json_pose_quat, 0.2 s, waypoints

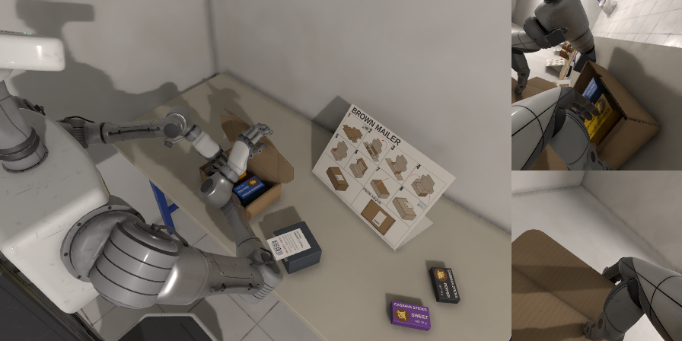R 648 42 1110, 99 -4 -16, 16 -1 99, 52, tips 13 18 134, 25 87 135, 7 85 135, -11 85 131. L 581 202 922, 42 -3 -91, 4 100 -2, 84, tips 10 -1 134, 24 -101 136, 6 -101 135, -11 -102 131. Base. Camera 27 -559 1890, 47 49 -73, 71 -71 -1
{"right": {"position": [0.648, 0.042, 1.110], "rotation": [0.469, 0.548, 0.526, 0.449], "gripper": 0.052, "thumb": [0.013, 0.018, 0.134], "index": [0.025, 0.087, 0.135], "middle": [0.007, 0.085, 0.135], "ring": [-0.011, 0.085, 0.131]}, "left": {"position": [0.581, 0.202, 0.922], "rotation": [0.217, 0.018, 0.976, -0.014], "gripper": 0.084, "thumb": [0.010, -0.001, 0.134], "index": [0.024, -0.101, 0.136], "middle": [0.006, -0.101, 0.135], "ring": [-0.011, -0.102, 0.131]}, "base": [0.000, 0.000, 0.000]}

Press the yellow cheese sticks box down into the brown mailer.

{"right": {"position": [0.647, 0.042, 1.105], "rotation": [0.501, 0.520, 0.500, 0.478], "gripper": 0.050, "thumb": [0.013, 0.016, 0.134], "index": [0.025, 0.081, 0.135]}, "left": {"position": [0.581, 0.202, 0.917], "rotation": [0.213, 0.017, 0.977, -0.005], "thumb": [0.011, 0.000, 0.134], "index": [0.028, -0.100, 0.136], "middle": [0.007, -0.101, 0.135], "ring": [-0.011, -0.103, 0.132]}, "base": [-0.001, 0.001, 0.000]}
